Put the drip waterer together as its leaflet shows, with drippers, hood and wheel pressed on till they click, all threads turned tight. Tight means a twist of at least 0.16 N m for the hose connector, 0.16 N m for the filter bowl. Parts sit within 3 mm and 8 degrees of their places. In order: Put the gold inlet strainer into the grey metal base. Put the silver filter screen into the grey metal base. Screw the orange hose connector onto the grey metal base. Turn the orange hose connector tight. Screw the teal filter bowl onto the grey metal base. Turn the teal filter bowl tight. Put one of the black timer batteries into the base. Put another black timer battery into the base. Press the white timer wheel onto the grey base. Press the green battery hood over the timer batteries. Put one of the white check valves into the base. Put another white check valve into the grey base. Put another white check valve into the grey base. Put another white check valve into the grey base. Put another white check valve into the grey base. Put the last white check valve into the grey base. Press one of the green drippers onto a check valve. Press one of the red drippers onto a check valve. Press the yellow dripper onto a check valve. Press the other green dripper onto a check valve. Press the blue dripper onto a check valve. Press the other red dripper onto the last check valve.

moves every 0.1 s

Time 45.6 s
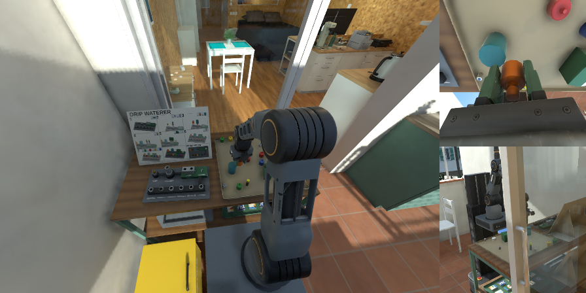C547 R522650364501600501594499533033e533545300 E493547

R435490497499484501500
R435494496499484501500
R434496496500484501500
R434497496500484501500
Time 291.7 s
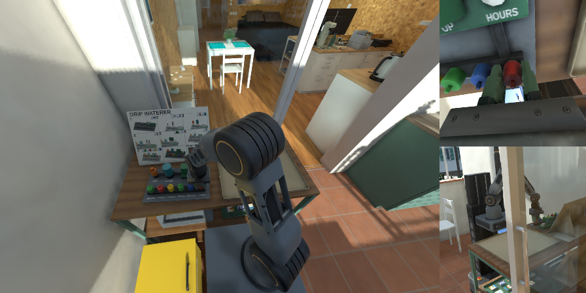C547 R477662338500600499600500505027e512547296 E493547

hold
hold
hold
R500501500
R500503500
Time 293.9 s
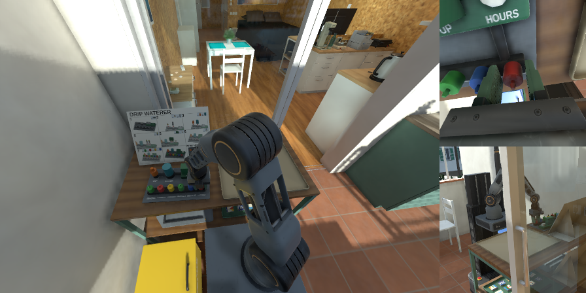C547 R477664338500600500600500505037e511548297 E493547

hold
R500498500
R500490500
R502481500500501500500
R507470503500504500500
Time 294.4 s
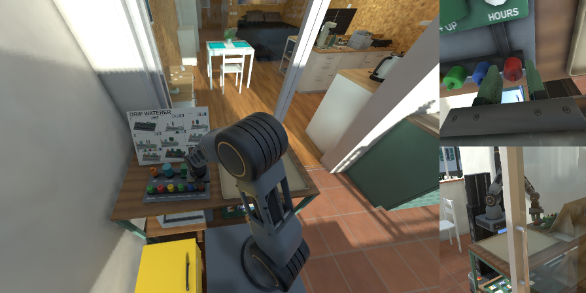C547 R477660338500600500600500505037e513546295 E493547

R515463509500508500500
R528466517500511500500
R539472524500514500500
R540479525500514500500
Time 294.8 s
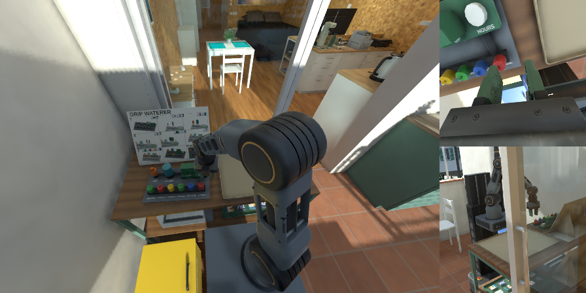C547 R486647343499600500600501492037e523541289 E493547

R535484521500511499500
R527488516500508499500
R520492512500506499500
R513495508500504500500
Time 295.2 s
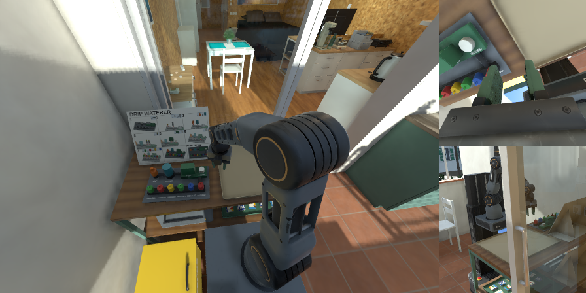C547 R501640352500600500597500476037e527540288 E493547

R507497505500503500500
hold
R501500501
hold
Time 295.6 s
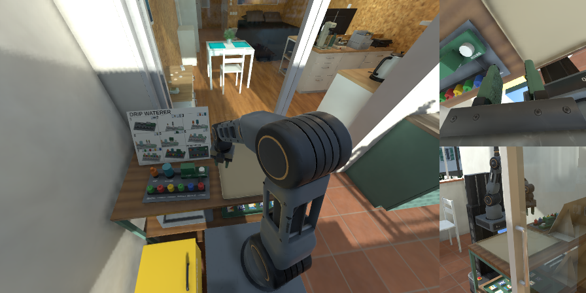C547 R503639353500600500596500473037e528540288 E493547

hold
hold
hold
hold
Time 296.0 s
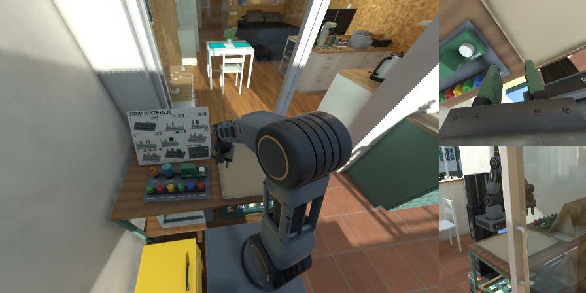C547 R503639353500600500596500473037e528540288 E493547

hold
hold
hold
hold
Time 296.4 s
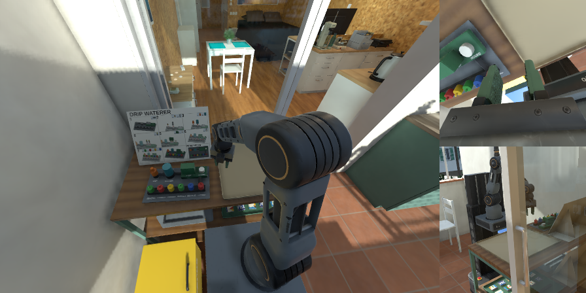C547 R503639353500600500596500473037e528540288 E493547

done
